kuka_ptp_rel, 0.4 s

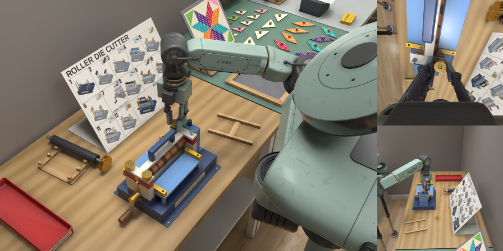R joints 77 108 -70 112 -66 101 120, 621 -122 179, 0 -1 -100, 98 18 0, 25. Torso joints 602. Base. Camera 59 607 1022, 42 -60 -68, -81 -58 1

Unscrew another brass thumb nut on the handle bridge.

PTP_REL {A1 -0.24, A2 -1.16, A3 0.51, A4 0.23, A5 -0.79, A6 0.70, A7 -50.83}
GRIP(22.1)
SET_torso({t1 1.6})
